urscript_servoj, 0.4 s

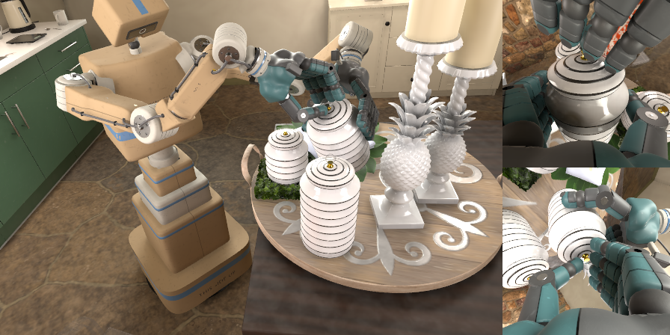R joints 93 -1 56 41 -88 -52, 716 207 384, 37 68 -64, -25 73 63, 10, tips 0 -18 178, 43 18 182, 14 18 182, -14 18 182, -43 18 182. L joints 60 48 74 86 -92 39, 714 267 294, 40 -69 -60, -91 -38 -17, 136, tips 0 83 180, 43 -78 183, 14 -79 183, -14 -79 183, -43 -78 183. Torso joints 348. Camera 1268 -374 802, -67 43 -60, 60 79 -10
servoj([1.6168, -0.0180, 0.9778, 0.7134, -1.5302, -0.9061]) # right
rq_move(238) # right
set_thumb([0.000, -0.018, 0.178]) # right
set_index([0.043, 0.018, 0.182]) # right
set_middle([0.014, 0.018, 0.182]) # right
set_ring([-0.014, 0.018, 0.182]) # right
set_little([-0.043, 0.018, 0.182]) # right
servoj([1.0470, 0.8379, 1.2841, 1.4971, -1.6049, 0.6884]) # left
rq_move(34) # left
set_thumb([0.000, 0.083, 0.180]) # left
set_index([0.043, -0.078, 0.183]) # left
set_middle([0.014, -0.079, 0.183]) # left
set_ring([-0.014, -0.079, 0.183]) # left
set_little([-0.043, -0.078, 0.183]) # left
set_torso([0.348])

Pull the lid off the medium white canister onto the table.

servoj([1.6350, -0.0039, 0.9673, 0.7277, -1.5377, -0.9031]) # right
rq_move(255) # right
set_thumb([0.000, 0.003, 0.168]) # right
set_index([0.043, 0.008, 0.179]) # right
set_middle([0.014, 0.006, 0.178]) # right
set_ring([-0.014, 0.006, 0.178]) # right
set_little([-0.043, 0.008, 0.179]) # right
servoj([1.0457, 0.8406, 1.2863, 1.4940, -1.6066, 0.6880]) # left
rq_move(58) # left
set_thumb([0.000, 0.048, 0.184]) # left
set_index([0.043, -0.063, 0.185]) # left
set_middle([0.014, -0.062, 0.186]) # left
set_ring([-0.014, -0.062, 0.186]) # left
set_little([-0.043, -0.062, 0.186]) # left
